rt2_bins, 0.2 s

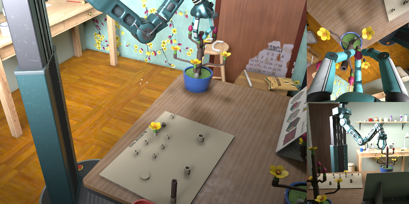R 563 151 301, 0 0 -100, -99 13 0, 20, tips 0 -17 152, 16 9 152, -16 9 153. Base. Camera 248 -1156 824, 7 83 -55, 100 -8 0

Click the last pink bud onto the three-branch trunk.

0 128 128 128 128 128 128 213 128 125 128 130 128 127 126 129 127 128 128 128
